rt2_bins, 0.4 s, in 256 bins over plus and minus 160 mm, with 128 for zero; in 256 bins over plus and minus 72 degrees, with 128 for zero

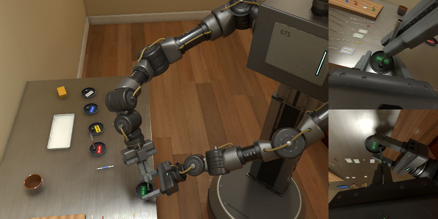R 667 -217 966, 20 56 -81, -94 34 0, 5. L 677 -223 900, 67 -56 -49, -64 -77 0, 65. Camera 1122 257 1961, -53 -46 -71, -65 76 -1

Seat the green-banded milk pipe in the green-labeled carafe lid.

0 128 128 120 128 128 128 255 128 128 128 128 128 128 122
